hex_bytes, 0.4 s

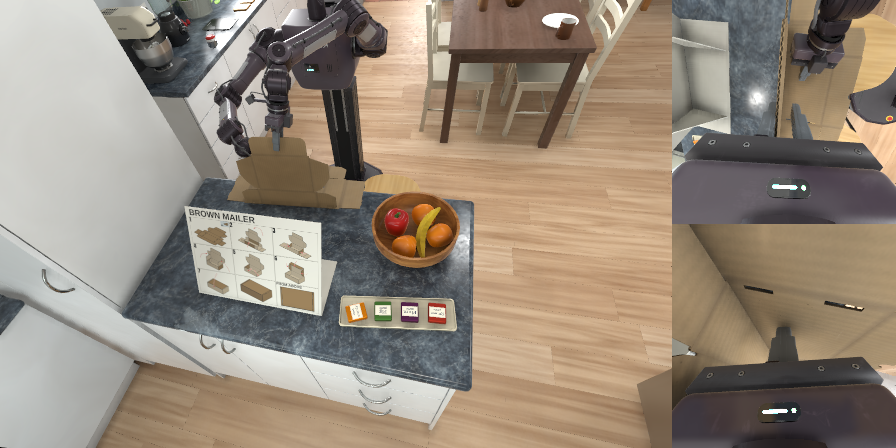R -337 967 940, 52 76 -39, 17 35 92, 0. L -291 738 926, -23 95 -19, 19 23 95, 20. Base. Camera 1885, -10 79 61, 99 13 0

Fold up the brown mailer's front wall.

8137FF81A800800800FFF8027FB8147FA80E7F5411800800800
